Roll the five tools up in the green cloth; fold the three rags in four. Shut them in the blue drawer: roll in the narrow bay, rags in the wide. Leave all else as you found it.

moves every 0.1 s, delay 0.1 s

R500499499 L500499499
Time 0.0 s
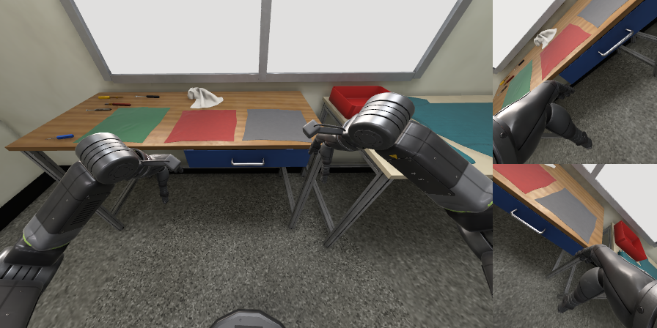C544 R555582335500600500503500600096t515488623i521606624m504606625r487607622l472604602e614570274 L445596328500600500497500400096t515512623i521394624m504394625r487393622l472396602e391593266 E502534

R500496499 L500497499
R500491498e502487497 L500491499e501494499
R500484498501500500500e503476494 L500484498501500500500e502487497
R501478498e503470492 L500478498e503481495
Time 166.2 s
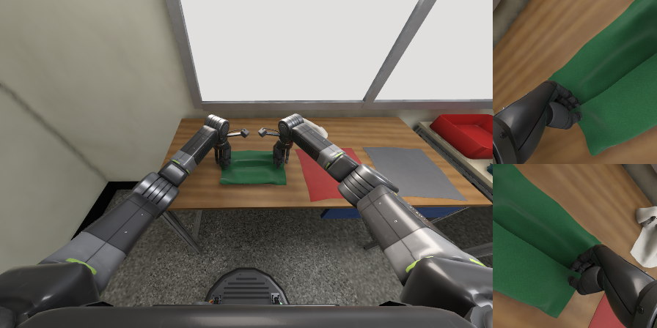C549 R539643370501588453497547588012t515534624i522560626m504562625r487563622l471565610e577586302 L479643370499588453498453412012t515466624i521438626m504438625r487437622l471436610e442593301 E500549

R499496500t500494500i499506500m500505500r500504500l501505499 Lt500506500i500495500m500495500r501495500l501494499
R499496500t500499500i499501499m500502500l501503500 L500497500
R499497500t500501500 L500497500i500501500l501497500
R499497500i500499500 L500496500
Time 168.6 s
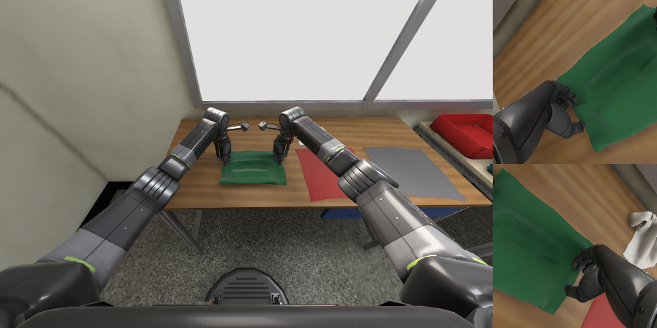C549 R539637373501588453497547588039t515520624i521574626m504574625r487575622l473577609e576583304 L480637372499589454498454411040t515481624i521426625m504426625r488425622l473423609e443590303 E500549

R500492515512501500500 L499492515512501499500
R500494516514500500500 L498495517514501500500
R500496516514501500500 L498497518514501500500
R500497517514501500500 L498497519514502499500
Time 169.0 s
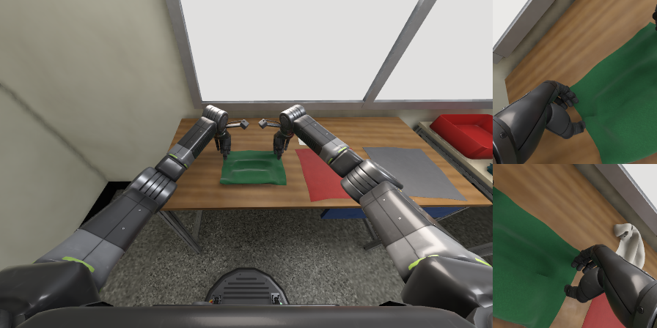C549 R539634381500595470498530595040t515520624i521574626m504574625r487575622l473577609e578583303 L479635381499595470496470405040t515481624i521426625m504425625r488425622l473423609e441590303 E500549

R500498515513501500500e505501498 L498497516513501499500
R500498512511501500500 L499498513511501499500
R500497509508500500500 L500498509508501499500
R500498506506500500500 L499498506506501500500
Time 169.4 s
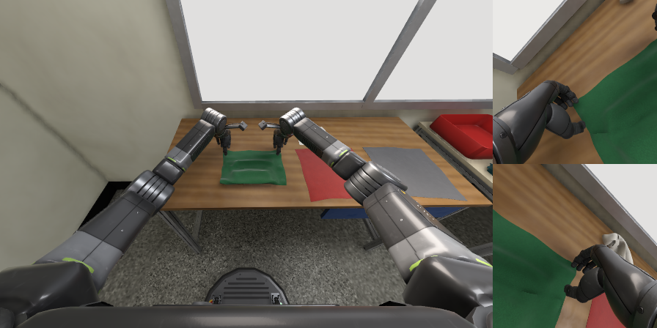C549 R539634388500599487499513599040t515520624i521574626m504574625r487575622l473577609e581584302 L479634388500599487494487401040t515481624i521426625m504425625r488425622l473423609e439591302 E500549

L499498503
hold
L500499499
hold
R499499499t500498500i500502500m500502500r500502500l500502500 Lt500502500i500498500m500498500r500498500l500498500
R499501500501500500500t500497500i500503500m500503500r500503500l500503500 L500500500501500500500t500503500i500497500m500497500r500497500l500497500
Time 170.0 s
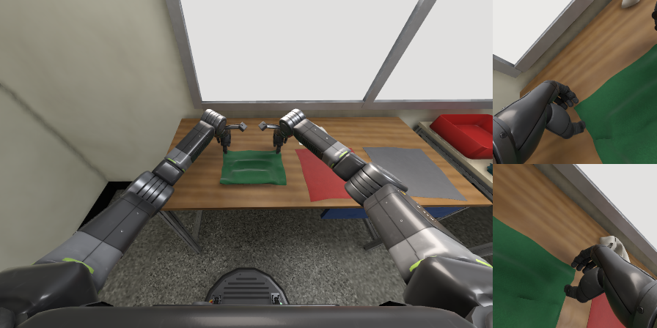C549 R539634389500600491500509600040t515520624i521574626m504574625r487575622l473577609e581584302 L479634390499600491493491401040t515481624i521426625m504425625r488425622l473423609e439592301 E500549

R500502501 L499502501502500500500
R500505502502500500500 L499505502502499500500
R500506504503500500500 L499507503502499500500
R500509505503500500500 L500509504503500499500
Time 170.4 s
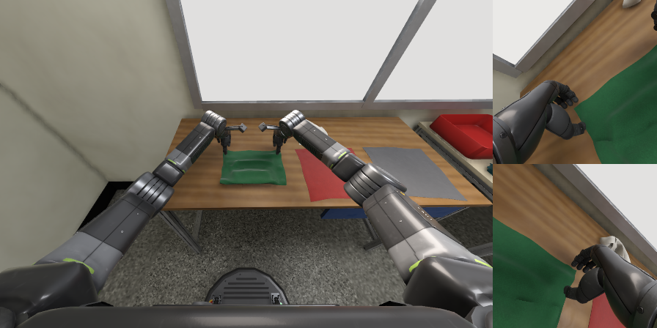C549 R539635390500600492499508600045t515517624i521577626m504577625r487578622l473580609e581585302 L479635391499600493494493400046t515483624i521423625m504423625r488423622l472420609e439593301 E500549

R500510505504500500500 L500510505504500499500e500501499
R500512505504500500500 L500512505504500500500
R500512504504500500500 L499511504504500500500
R500510502 L500511501
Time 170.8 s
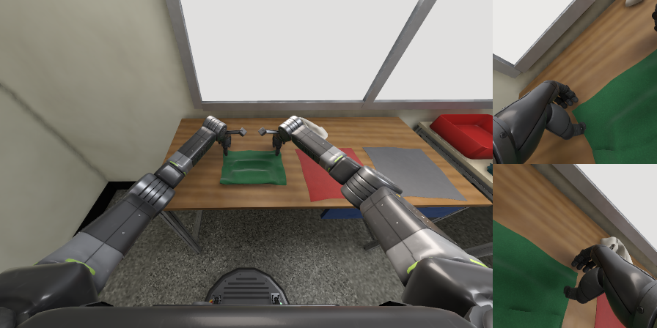C549 R539640393500600497499503600045t515517624i521577626m504577625r487578622l473580609e579587301 L479640394500600498494498400046t515483624i521423625m504422625r488422622l472420609e439593301 E500549

R500508500 L500509500
R499506500 L500506500
R500505499 L499504499
hold
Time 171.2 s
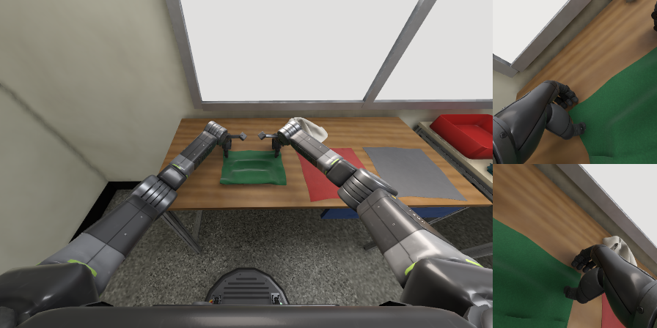C549 R539645394500600499499501600045t515517624i521577626m504577625r487578622l473580609e577589301 L479645394500600499494499400046t515483624i521423625m504422625r488422622l472420609e441595300 E500549

hold
hold
hold
R500499499 L500499499
R500501499 L500501499
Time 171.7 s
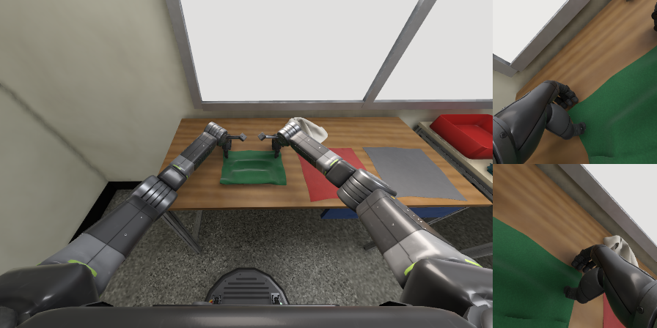C549 R539645394500600499499501600045t515517624i521577626m504577625r487578622l473580609e577589301 L479645394500600499494499400046t515483624i521423625m504422625r488422622l472420609e441595300 E500549

R499502499 L500501499
R499502499 L499502499
R500502499 L500502499
R500502498
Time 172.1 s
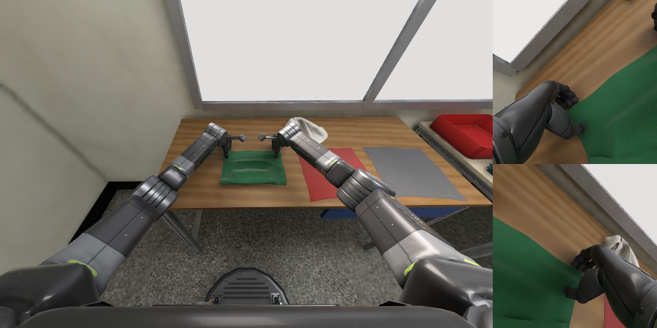C549 R539646395500600500499500600045t515517624i521576626m504577625r487578622l473580609e577589301 L479646395500600500494500400046t515484624i521423625m504423625r488422622l472420609e441595300 E500549

Ri501501500 L500503499
R500503499
Rt500499500
Lt501500500
Ri500501500 Lm501500500
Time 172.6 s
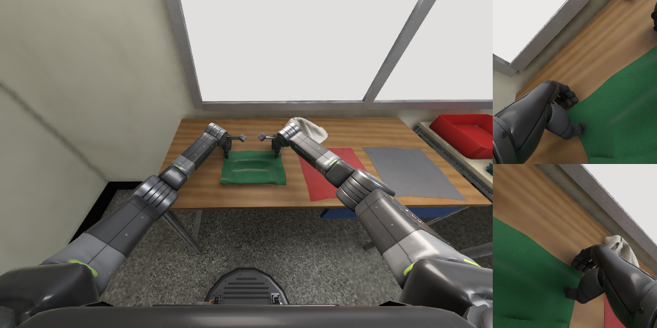C549 R539646395500600500500500600045t515516624i521577625m504577625r487578622l473580609e577589302 L479646395500600500494500400046t515484624i521423625m504423625r488422622l472420609e441595301 E500549

Li500499500
Ri500502500
Rt500505500i500495500m500495500r500494500l500496500 Lt501495500i500505500m500505500r500505500l500505500
Lt500495500
Rm500495500r500494500l500496500 L499502498r500506500l500505500
R500502498t500504500i500495500m500495500r500494500l500496500 Lt500496500i500505500m500505500r500506500l500505500
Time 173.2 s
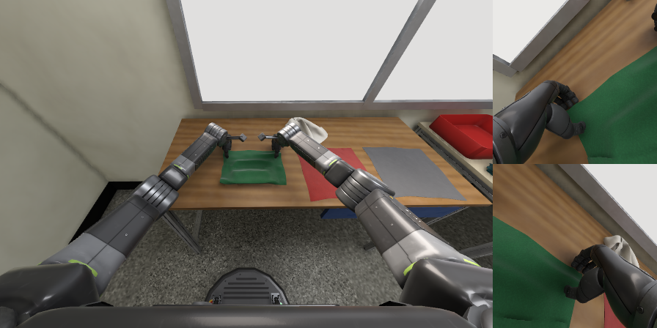C549 R539646395500600500500500600040t515519624i521574625m504573625r487572622l472576609e576589301 L479646395500600500494500400040t515481624i521426625m504427625r488427622l472425609e441595301 E500549

Rt500504500i500495500m500495500r500494500l500496500 Lt500496500i500505500m500505500r500506500l500505500
Rt500504500i500495500m500495500r500494500l500496500 Lt500496500i500505500m500505500r500506500l500505500
Rt500505500i500494500m500495500r500494500l500495500 Lt500496500i500506500m500505500r500506500l500505500
Rt500505500i500494500m500495500r500494500l500495500 Lt500495500i500506500m500505500r500506500l500505500
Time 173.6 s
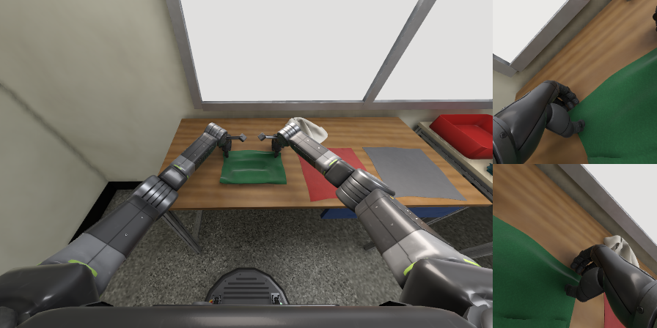C549 R539646395500600500499500600031t515522624i521569626m504566625r487564622l472571609e577589301 L479646395500600500494500400031t515477624i521429626m504434625r488435622l472431609e441595300 E500549

R500503498t500505500i500494500m500495500r500494500l500495500 L500503498t500495500i500507500m500505500r500506500l500505500
Rt500506500i500493500m500495500r500494500l500494500 Lt500495500i500508499m499505500r500506500l500505500
Rt500506500i500493500m500495500r500494500l500494500 Lt500495500i500508499m499505500r500506500l500505500
R500503497t500506500i500492499m500495500r500494499l500494500 Lt500495500i500508499m500505500r500506500l500505500
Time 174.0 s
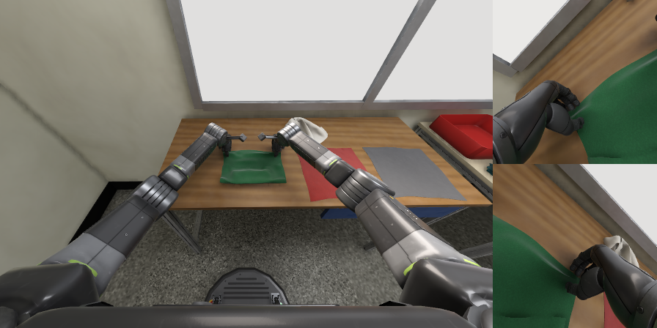C549 R539646395500600500500500600021t515527625i521565626m504561625r487558622l472564609e577589301 L479646395500600500494500400021t515473625i521435626m504439625r488442622l472437609e441595300 E500549

Rt500506500i500491499m500495500r500494499l500494500 L499503498t500495500i500505500m500505500r500506499l500505500
Rt500506500i500492499m500495500r500494500l500494500 Lt500494500i500505500m500505500r500506499l501505500
Rt500506500i500494500m500495500r500495500l501494500 L499502499t500493500i500505500m500505500r500506500l501506500
Rt500507500i500494500m500495500r501496500l501494500 Lt500493500i500506500m500505500l500506500
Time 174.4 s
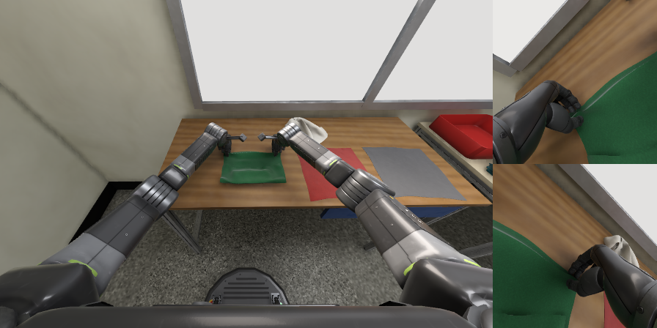C549 R539646395500600500499500600006t515533625i521555626m504554626r487550622l472556610e577589302 L479646395500600499494499400009t515468625i521443626m504446625r488450622l473444609e441595301 E500549

Rt500508499i500494499m500494499l500494500 Lt500492500i500506500m500505500r500503500l500505500
Rt500503499i500493498m500494499l500495500 Lt500491499i500506500m500506500l500505500
R501503499t501509498i499496499m500498499r500499500 Lt500490499i500507499
R501502499t501513496i499495498m500497498 Li500504499m500502499
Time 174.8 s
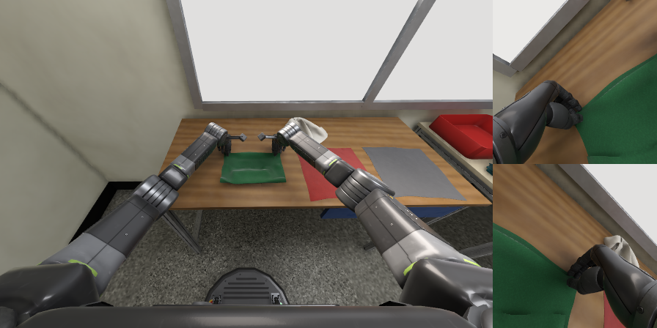C549 R539646395500600500499500600002t515533626i522550626m504551626r488547622l472549610e576589302 L479646395500600499494499400002t514466626i521447627m504451626r488453622l472451610e441594301 E500549

Rt501517495i499493498 Lt501486496i499507498m501503498
Lt502481494i499509497m501505497
R500502499m501497499 L498502499t502481494
L498502499
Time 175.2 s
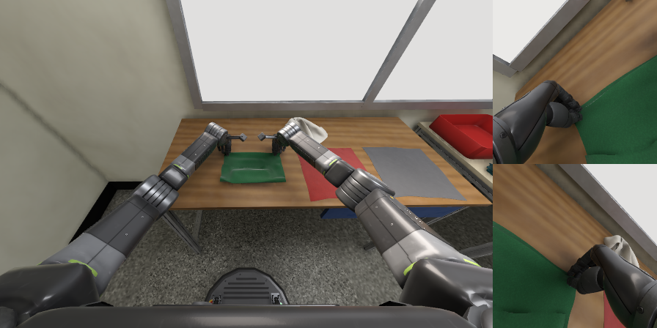C549 R539646395500600499499501600000t515536625i521550626m503551625r488547622l472549610e576589302 L479646395500600499494499400000t514463626i521449626m504451626r488453622l472451609e441594301 E500549

Li499508497
hold
hold
R501503499
hold
L498503499
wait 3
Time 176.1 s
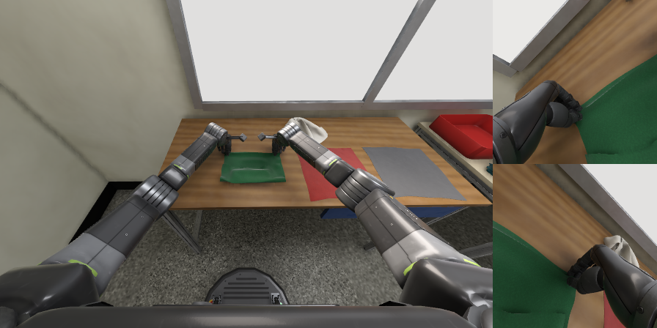C549 R539646395500600500499500600000t515536625i521550626m504551625r488547622l472549610e576589302 L479646395500600500494500400000t515462626i522448626m504451626r488453622l472451609e441595301 E500549

hold
R500502498
hold
L498502499
R501503499
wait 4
L499503499
hold
R500502499
hold
L498502499
hold
hold
R501500497t501518494i499492497m500496498 L499500498t502480493i498510496m500506497
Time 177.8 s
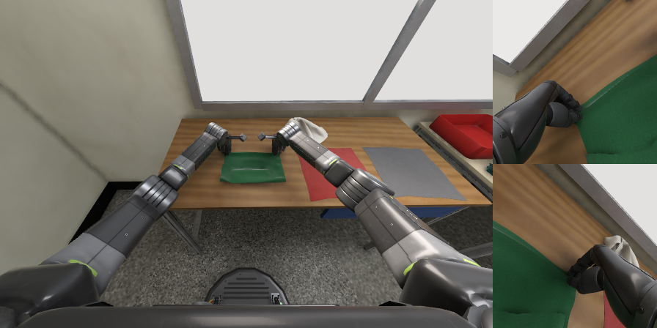C549 R539646395500600500499500600000t515536625i521550626m504551625r488547622l472549610e576589302 L479646395500600500494500400000t515462626i522448626m504451626r488453622l472451609e441595301 E500549

R501497496501500500500t502525490i498488495m500494497 L499497497501500500500t503472489i498514494m501509496
R501494495502500500500t503529488i498486494m500493497 L498494496502500500500t503469486i498516493m501509495
R500490494503500500500 L498490494503500500500m501510495
R500485493503499500500m501493497 L500486492503500500500t503471487
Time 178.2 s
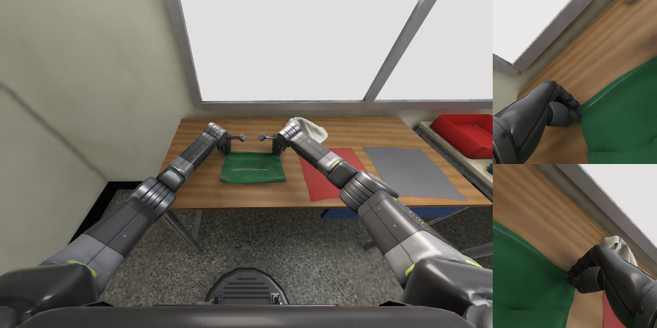C550 R539644393500600501499499600000t516539625i521550626m504550625r488547622l472549610e579590300 L479644393500600501494501400000t515460625i521449626m504450627r488453622l472451609e440596299 E500549

R500483491503500500500i498485493m501493496 L500483491503500500500
R500484489505500500500 L499483490505500499500
R500485488506500500500t503527488 L499484488506500499500m503509495
R500485488507500500500 L498485488507500500500
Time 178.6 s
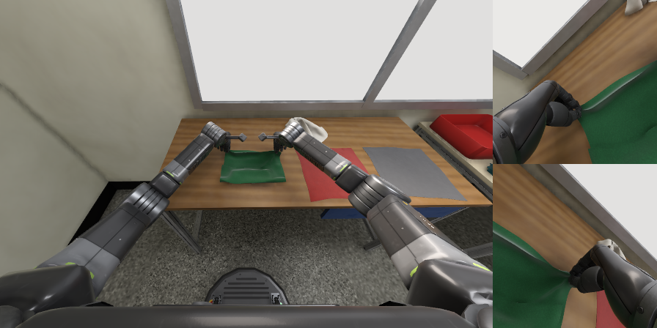C549 R539638390500600508499492600000t513540624i517552626m504549625r488547622l472549610e584591297 L479638390501600508494508400000t515457624i521447626m502451626r488453622l472451609e435599296 E500549

R500485488507500500500 L499485487507500500500
R500487486507500500500 L499486487507500500500
R500486486507500500500 L499487486507500500500
R500487485507500500500 L499488485507500499500
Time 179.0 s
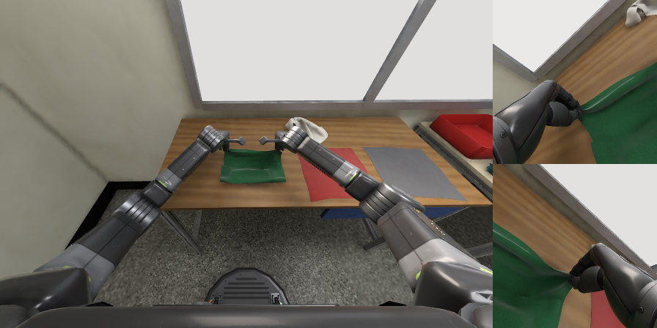C549 R539632385500598518499482598000t513540624i517552626m504549625r488547622l472549610e591593293 L479632386501598518494518402000t516457624i521447626m504450627r488453622l472451609e429603292 E500549

R500488485507500500500 L499489484507500499500
R499491483507500499500 L499491483507500500500
R500492482507500499500e513503489 L499492483507500500500
R499493482507500500500 L499493482507500499500
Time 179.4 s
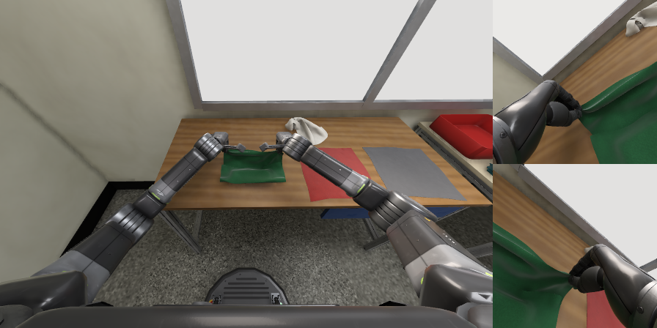C549 R538628379500596529499471596000t513540624i517552626m504549625r488547622l472549610e596595288 L479628379502596529494529404000t516457624i521447626m504450627r488453622l472451609e424607286 E500549

R500494482507500500500 L499494482507500499500
R499496481506500500500 L499495481507500500500e489507486
R500496481507500500500 L499496481507500500500
R499497481507500500500 L499497481507500500500
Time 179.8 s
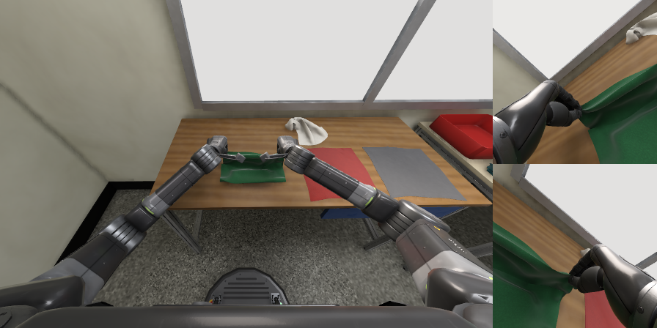C549 R538625372500592538499462592000t513540624i517552626m504549625r488547622l472549610e601597283 L478625372502592539494539408000t516457624i521447626m504450627r488453622l472451609e419611280 E500549

R500498481507500500500 L499498481507500499500
R500499481507499500500 L499499481507500499500
R499500481507500500500 L499500481507500500500
R499502481507500500500 L499502481507500500500
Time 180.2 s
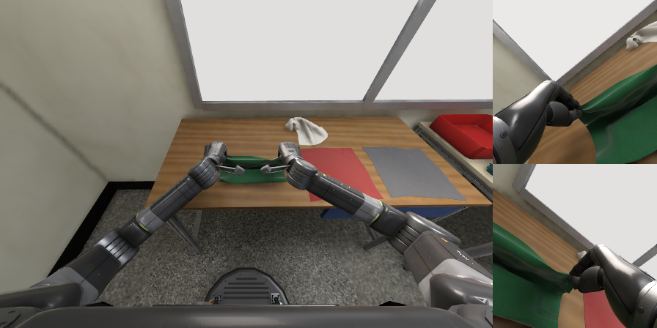C549 R538625365499588548499452588000t513539624i517552626m504549625r488547622l472549610e605601277 L478625365504588548495548413000t516457624i521447626m504451627r488453622l472451609e416615273 E500549

R499504481507500500500 L499504481507500500500
R500505481507500500500e506506485 L499505481507500499500
R500506482507500500500 L499506482507500499500
R499507482507500500500 L499507483507500500500e495506479
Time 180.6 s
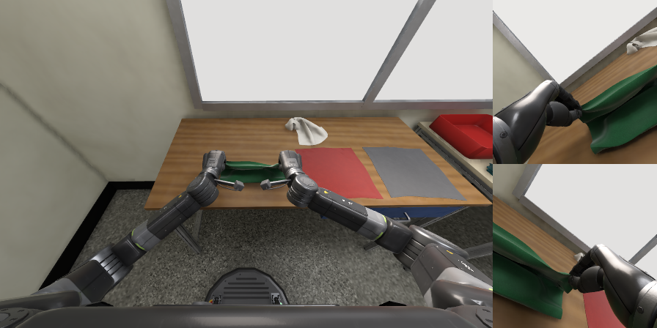C549 R538626357499582557499443582000t514539624i517551626m504549625r488547622l472549610e607604270 L478626357504582557495557418000t516457625i521447626m504450627r488453622l472451609e414618264 E500549

R499508482507500500500 L499508483507500500500e495506479
R500508483507500499500 L499508483507500499500e497506478
R500509483507500499500 L500509483507500499500e499507476
R499509484508500500500 L500509484508500500500e500506476
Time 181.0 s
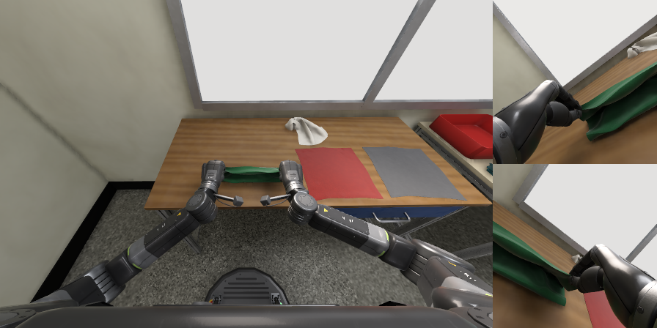C549 R538630350500576565499435576000t514539624i517551626m504549625r488547622l472549610e608607263 L478629351505576565495565424000t516457625i521447626m504451627r488453622l472451609e412621254 E500549

R499510485508500501500 L499510484508499500500e500506476
R499511485509500500500 L499511485509499499500
R499512485510500500500 L499512485510500499500
R499513486511500500500 L499513486511500499500
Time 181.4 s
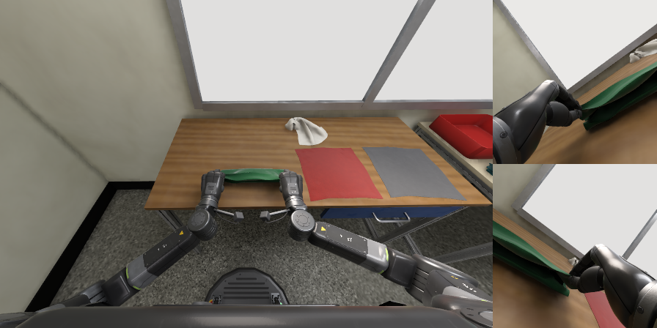C549 R538635343499566576499424566000t514539625i517551626m504549625r488547622l472549610e608612254 L477634344505565576496576435000t516457625i521447626m504451627r488453622l472451609e412624242 E500549

R499513487511500500500 L500514487511500499500
R500512489510500500500 L500512489510500500500
R499510491508500500500 L500510491508500500500
R499507494506500500500 L499507494506500500500
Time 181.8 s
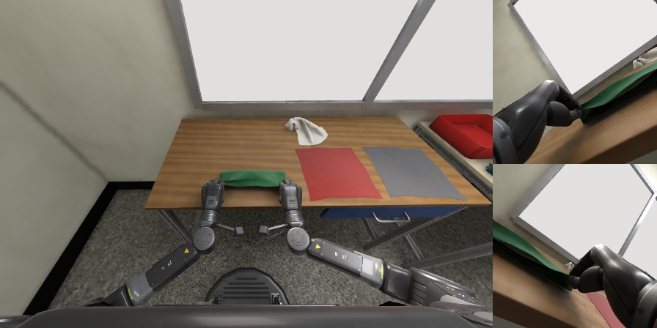C549 R538639339499555584499416555000t514539625i517551625m504549625r488547622l472549610e606614250 L477639340505555584497584445000t517457625i521447626m504451627r488453622l472451609e413625236 E500549

R499504496505500500500 L499505496505500500500
R500503498 L499503498
R500501499
hold
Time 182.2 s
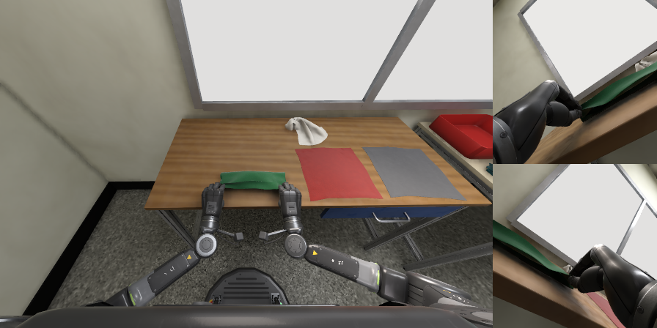C549 R537640338499550587499413550000t514539625i517551625m504549625r488547622l472549610e605616248 L477640338505550587497587450000t517457625i521447626m504451627r488453622l472451609e413625235 E500549

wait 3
R500500502 L500499501
R501500503 L500500502
R500500502
hold
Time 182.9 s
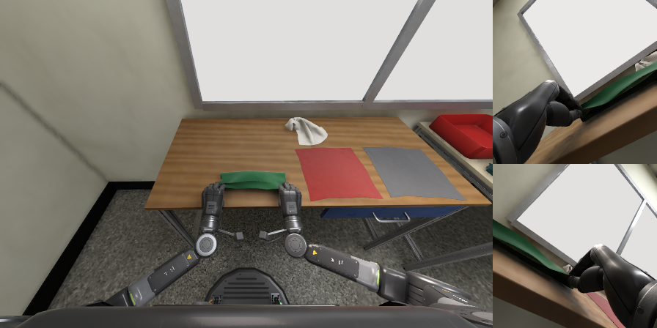C549 R537640338499550587499413550000t514539625i517551625m504549625r488547622l472549610e605616249 L477641338505550586497587450000t517457625i521447626m504451627r488453622l472451609e414625235 E500549

hold
hold
hold
R500500497504500500500 L500500497504500499500
R500500493508500500500 L500499493508501499500
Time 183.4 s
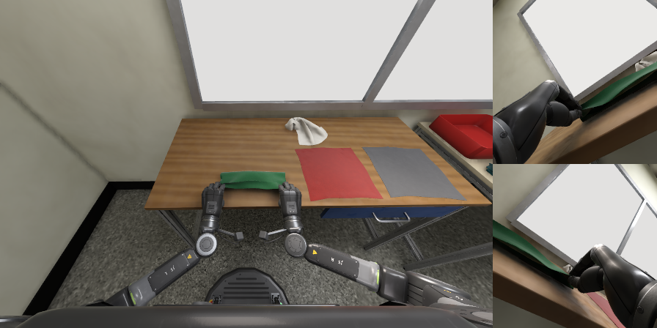C549 R537640338499549587499413549000t514539625i517551625m504549625r488547622l472549610e605616249 L477641338505549587497587451000t517457625i521447626m504451627r488453622l472451609e414626235 E500549

R500500491509500501500 L499499491509501499500
R499498492509500501500 L499499492509500499500
R499499496 L500500496506500499500
R500500499 L501500499
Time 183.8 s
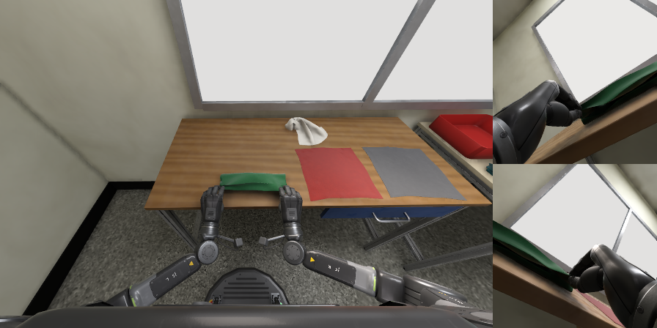C549 R537640335499538592500408538000t514539625i517551625m504549625r488547622l472549610e604617247 L477640335506538592498593462000t517457625i521447626m504451627r488453622l472451609e413625235 E500549

hold
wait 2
Rt504526489m501494497r500501500 L500499501t501475488m500509495r500499500l500499500
R500498501t503514494i503493497m500502499r499508501l498507501 L499498501t500487494i499507497m500500498r499492501l498492501
Rt502494499i504510500m500512500r499521502l498517501 Lt499509499i500488501m500490498r499480502l498481501
